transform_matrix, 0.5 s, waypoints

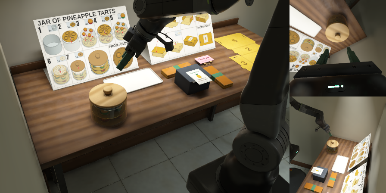R 508 185 260, 33 40 -85, -77 64 0, 60. Base. Camera -199 518 739, 67 -40 -63, -48 -87 4
matrix: -0.544 -0.771 0.333 0.508 -0.660 0.637 0.398 0.185 -0.519 -0.003 -0.855 0.260; gripper: 0.060
base: 0.000 0.000 0.000

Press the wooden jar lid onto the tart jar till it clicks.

done
